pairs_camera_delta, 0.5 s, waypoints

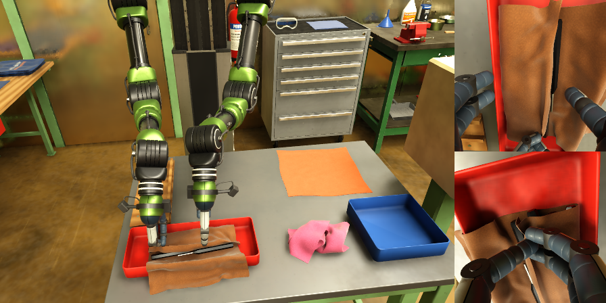R -180 238 877, 4 89 46, 1 -46 89, 0, tips 0 0 141, 12 3 144, -12 3 144. L -61 198 890, -4 84 54, 8 54 -84, 79, tips 0 48 146, 12 -48 147, -12 -48 147. Base. Camera 1560, -4 -84 -54

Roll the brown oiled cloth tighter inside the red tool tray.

R: position x=+0 y=+0 z=+0 thumb thumb_x=+0 thumb_y=+11 thumb_z=-6 index index_x=+0 index_y=-12 index_z=-6 middle middle_x=+0 middle_y=-12 middle_z=-6 | L: position x=+25 y=+2 z=-5 rotation rx=+0.0 ry=-0.5 rz=+0.8 grip=-25 thumb thumb_x=+0 thumb_y=-12 thumb_z=-1 index index_x=+0 index_y=+11 index_z=+0 middle middle_x=+0 middle_y=+11 middle_z=-1 | base forward=+0 left=+0 turn_left=+0.0
